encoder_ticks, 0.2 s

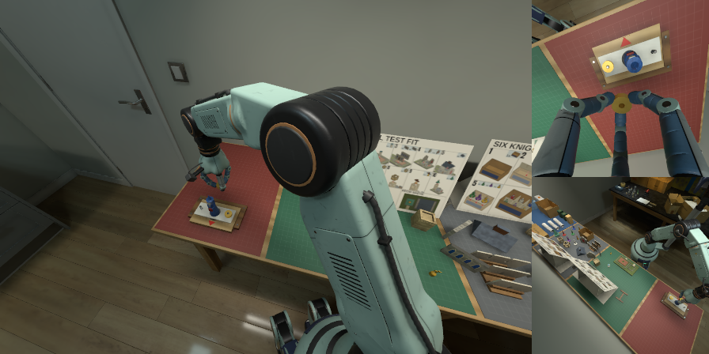R joints -25 26 79 -5 66 15, 492 226 176, -1 -1 -100, 98 19 -1, 23, tips 0 -18 146, 18 11 146, -17 10 147. Torso joints 230. Base. Camera 51 187 656, 66 -19 -73, -28 -96 0
1765,2346,2951,1995,2803,2224,23,0,-18,146,18,11,146,-17,10,147,230,0,0,2048

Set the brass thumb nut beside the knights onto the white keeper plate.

1715,2407,2848,1993,2846,2230,8,0,-9,143,5,5,140,-6,4,141,230,0,0,2048
